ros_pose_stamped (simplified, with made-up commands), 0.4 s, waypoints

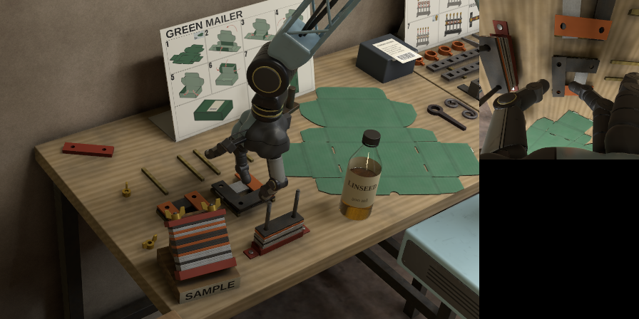R 528 267 61, 4 0 -100, 100 4 4, 36, tips 0 -31 176, 30 119 162, 0 29 178, -30 125 157. Base. Camera -395 1070 1030, 62 -51 -60, -58 -81 8
pose: {position: {x: 0.5280, y: 0.2670, z: 0.0612}, orientation: {x: 0.692, y: 0.722, z: 0.013, w: 0.016}}
gripper: {position: 0.0361}
thumb: {thumb_x: 0.0000, thumb_y: -0.0308, thumb_z: 0.1756}
index: {index_x: 0.0303, index_y: 0.1195, index_z: 0.1616}
middle: {middle_x: 0.0000, middle_y: 0.0286, middle_z: 0.1783}
ring: {ring_x: -0.0303, ring_y: 0.1250, ring_z: 0.1566}
base: {forward: 0.0000, left: 0.0000, turn_left: 0.000}

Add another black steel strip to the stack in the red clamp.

pose: {position: {x: 0.5292, y: 0.2623, z: 0.0333}, orientation: {x: 0.679, y: 0.734, z: 0.012, w: 0.013}}
gripper: {position: 0.0277}
thumb: {thumb_x: 0.0000, thumb_y: -0.0258, thumb_z: 0.1756}
index: {index_x: 0.0303, index_y: 0.1241, index_z: 0.1574}
middle: {middle_x: 0.0000, middle_y: 0.0226, middle_z: 0.1783}
ring: {ring_x: -0.0303, ring_y: 0.1243, ring_z: 0.1564}
base: {forward: 0.0002, left: 0.0000, turn_left: 0.000}
